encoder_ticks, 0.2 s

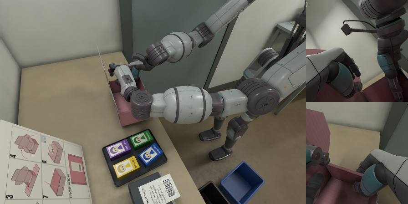R joints 42 13 -37 85 -4 -96 125, 777 -111 834, 40 26 -88, 11 -97 -23, 4, tips 21 47 152, 29 71 154, 5 72 154. L joints 50 6 -19 54 102 -60 -93, 843 -71 931, 29 -71 -64, -14 63 -76, 17, tips 22 -41 151, 30 -78 154, 6 -79 154. Torso joints 551. Base. Camera 892 565 1474, -24 -62 -75, -96 28 7
2530,2194,1627,3017,2007,960,3466,4,21,47,152,29,71,154,5,72,154,2622,2113,1830,2662,3214,1367,994,17,22,-41,151,30,-78,154,6,-79,154,551,0,0,2048

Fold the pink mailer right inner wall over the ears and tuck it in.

2530,2194,1629,3017,2007,964,3466,0,24,71,142,29,54,147,6,65,151,2627,2078,1837,2632,3219,1366,943,25,21,-35,153,30,-81,154,6,-81,155,551,0,0,2048
